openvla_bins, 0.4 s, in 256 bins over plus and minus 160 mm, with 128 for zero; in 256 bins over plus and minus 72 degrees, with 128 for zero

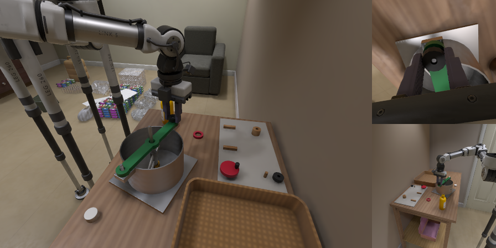R -42 -23 562, 0 80 59, 88 28 -38, 29. Base. Camera 463, 0 -81 -59

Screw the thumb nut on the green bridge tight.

128 129 128 127 108 113 101 128 128 128
